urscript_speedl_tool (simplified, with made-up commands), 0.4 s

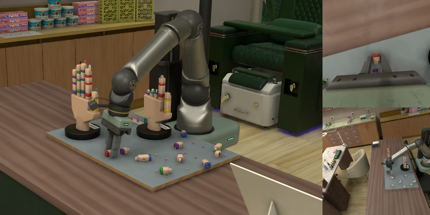R -136 642 1548, -16 98 -10, -53 0 85, 27. Base. Camera 670, 1 30 95, 100 -3 0

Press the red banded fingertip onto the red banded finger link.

speedl(in_tool([0.000, 0.001, 0.000, 0.00, 0.00, 0.00]), a=5)
rq_move(255)
set_base([0.000, 0.000, 0.000])
